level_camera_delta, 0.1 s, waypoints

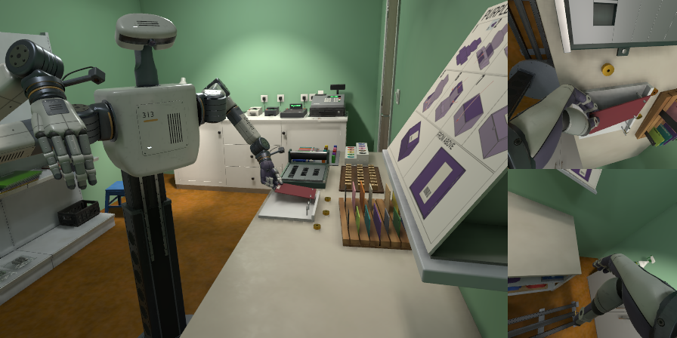R -330 176 596, 0 100 0, 64 0 -77, 96, tips 15 -12 123, 21 106 124, 4 106 125, -13 107 122, -28 104 102. L 93 498 1373, 38 14 -91, 6 -99 -12, 0, tips 16 -41 124, 23 -54 125, 6 -53 125, -10 -42 56, -22 -42 51. Base. Camera 559, -1 29 96, 100 5 0

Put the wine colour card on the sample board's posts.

R501500500 L502505499502500508500t502480491i498510496m499509495r500500500l501501501 B500500500
